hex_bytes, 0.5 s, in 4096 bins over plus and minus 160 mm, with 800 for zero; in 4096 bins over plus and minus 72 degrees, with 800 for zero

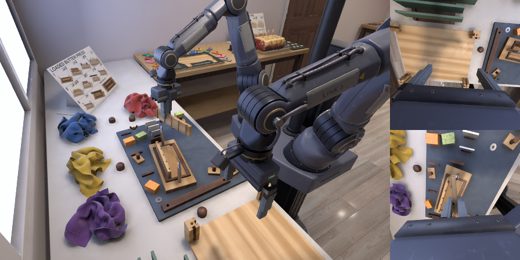R -106 476 769, -5 100 -7, 68 9 73, 11. L 121 422 344, 0 100 0, -48 0 88, 110. Base. Camera 1486, 1 58 81, 100 -2 0

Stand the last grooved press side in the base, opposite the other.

5F985CC0583F837A82FFF8017FA802800800800000800800800
